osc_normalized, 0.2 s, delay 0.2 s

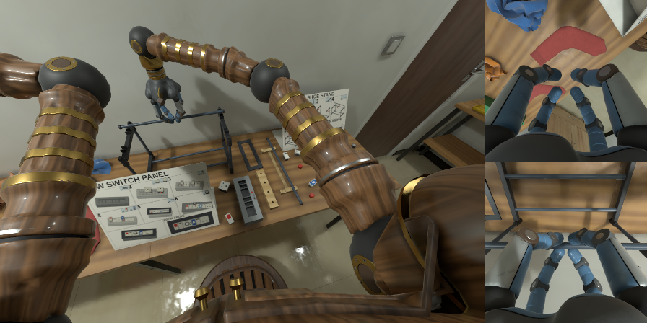R 771 147 1085, 0 0 -100, 67 74 0, 18, tips 0 -20 178, 19 0 177, -1 18 177, -18 0 178. L 512 662 1148, 0 0 -100, 0 -100 0, 30, tips 0 25 179, 25 0 179, 0 -25 179, -25 0 179. Base. Head -13 51. Camera 112 -14 1535, 60 -14 -78, -23 -97 0

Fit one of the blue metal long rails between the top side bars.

[-0.006, -0.001, -0.015, -0.008, 0.002, 0.000, 0.97, 0.000, 0.000, 0.000, 0.000, 0.000, 0.000, 0.000, 0.000, 0.000, 0.000, 0.000, 0.000, 0.000, 0.000, 0.000, 0.000, 0.000, 0.000, 0.69, 0.000, 0.000, 0.000, 0.000, 0.000, 0.000, 0.000, 0.000, 0.000, 0.000, 0.000, 0.000, 0.000, 0.000, 0.000, 0.000, 0.000]
